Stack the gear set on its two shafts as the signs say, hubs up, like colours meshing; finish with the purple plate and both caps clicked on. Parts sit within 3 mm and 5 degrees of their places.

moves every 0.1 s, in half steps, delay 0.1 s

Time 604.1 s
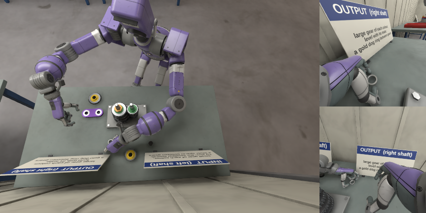C569 R404692309548587494489500401035t515512611i515581612m506544574r490540566e377684402 L439736282460587528558500582026t516482607i517425608m506457574r490460566e535698330

Lt501488500i501512500
Li501510500
Lt500498500i500500499
Lt499502499i501503498m500500499r500500499
Lt499498497i501507496m500500497r500500497
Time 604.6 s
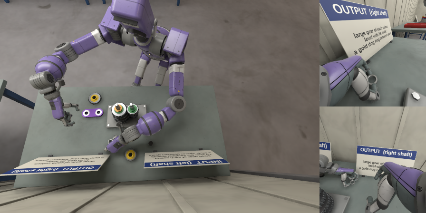C569 R404692309548587494489500401035t515512611i515581612m506544574r490540566e377684402 L439736282460587528558500582015t518475607i517432608m506457574r490460566e535698330

Lt499495498i502510496
Lm500500497r500500497
Lt500491497i502512496m500500497r500500497
Lm500500497
Lm500500497r500500497
